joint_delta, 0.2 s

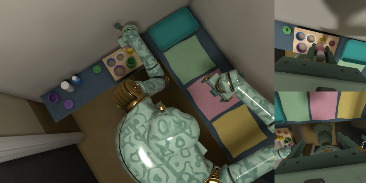R joints 119 12 -100 106 -95 95 -119, 348 5 412, 0 0 -100, 0 -100 0, 110. L joints 37 -11 68 123 85 139 120, 261 510 200, 2 21 -98, 98 -18 -2, 32. Torso joints 447. Base. Camera -31 123 1472, 11 11 -99, 73 -68 1

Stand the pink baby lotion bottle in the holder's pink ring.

L506496436437508477603490 B500500500
